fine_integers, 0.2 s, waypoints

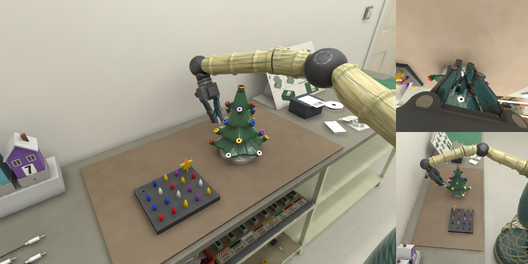R 885 -84 959, -50 -4 -86, -5 -100 8, 11. Base. Camera 126 377 1466, 76 -37 -54, -47 -88 -5
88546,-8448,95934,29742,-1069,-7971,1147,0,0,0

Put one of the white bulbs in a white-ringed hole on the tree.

88063,-8419,95601,29752,-1068,-7980,0,13,0,2
